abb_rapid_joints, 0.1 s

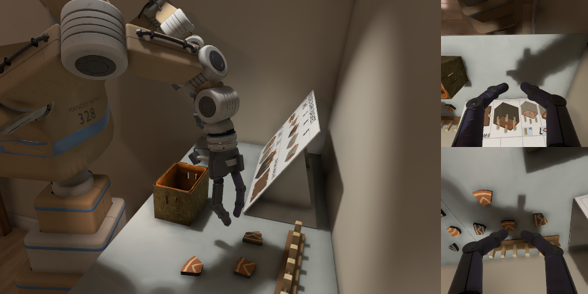R joints 129 23 -134 84 -68 20 89, 506 -337 105, 18 -18 -97, 56 82 -5, 21, tips 0 -19 146, 0 18 146. L joints 134 -1 -112 86 -69 33 74, 424 66 162, 15 0 -99, 23 97 3, 20, tips 0 19 146, 0 -18 146. Torso joints 389. Base. Camera 457 -851 495, 3 91 -41, 100 -1 6
T_ROB_R: MoveAbsJ [128.9,23.1,-134.2,84.2,-68.0,20.0,88.8], vmax, fine, tool0;
T_ROB_R: g_MoveTo 20.6;
T_ROB_R: Set_thumb [0.0,-19.0,145.9];
T_ROB_R: Set_index [0.0,18.2,146.0];
T_ROB_L: MoveAbsJ [133.9,-1.2,-112.3,86.3,-69.0,33.2,74.0], vmax, fine, tool0;
T_ROB_L: g_MoveTo 20.1;
T_ROB_L: Set_thumb [0.0,18.6,145.8];
T_ROB_L: Set_index [0.0,-18.1,146.4];
Set_torso [389.1];
Set_base [0.0,0.0,0.0];

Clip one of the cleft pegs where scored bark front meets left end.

T_ROB_R: Set_thumb [0.0,-19.1,145.8];
T_ROB_R: Set_index [0.0,18.1,146.0];
T_ROB_L: g_MoveTo 20.3;
T_ROB_L: Set_thumb [0.0,18.7,145.9];
T_ROB_L: Set_index [0.0,-18.5,146.1];
Set_base [-0.5,-0.9,0.2];
